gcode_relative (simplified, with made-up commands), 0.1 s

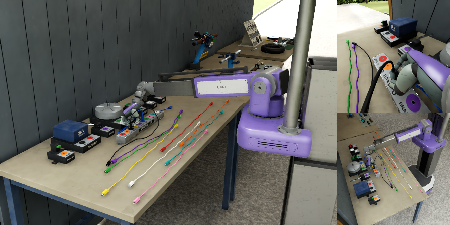R 710 -85 41, -39 49 -78, 87 47 -13, 0, tips 22 36 104, 20 58 101, 7 32 70, -8 29 63, -17 31 56. Base. Camera 37 1514 805, 26 -89 -37, -96 -29 1

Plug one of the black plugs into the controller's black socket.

G91 G1 X1.0 Y-0.5 Z3.7 A0.0 B-0.3 C0.0 S0.0
